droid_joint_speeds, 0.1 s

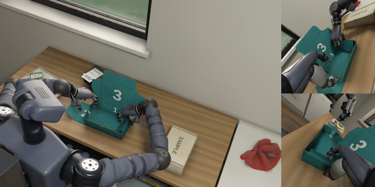R joints 71 33 -74 77 107 -68 -60, 566 -84 829, 1 6 -100, -8 99 6, 34, tips 15 24 124, 24 73 125, 7 75 125, -10 41 62, -22 40 56. L joints 64 42 -57 133 49 -89 48, 460 94 936, 10 0 -99, -89 45 -9, 58, tips 14 -10 125, 24 -83 126, 7 -84 126, -10 -40 66, -22 -39 60. Torso joints 602. Base. Camera -410 -649 2160, 64 33 -70, 52 -85 8

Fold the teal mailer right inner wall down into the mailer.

[-0.02, 0.05, 0.00, 0.03, -0.03, 0.07, 0.08, 0.80, 0.000, 0.000, 0.000, 0.000, 0.000, 0.000, 0.000, 0.000, 0.000, 0.000, 0.000, 0.000, 0.000, 0.000, 0.000, -0.01, 0.10, 0.07, -0.06, -0.02, -0.14, 0.34, 0.31, -0.004, 0.015, 0.000, 0.000, -0.014, 0.000, 0.000, -0.014, 0.000, 0.000, 0.000, 0.000, 0.000, 0.000, 0.000, -0.002, 0.000, 0.000, 0.00]
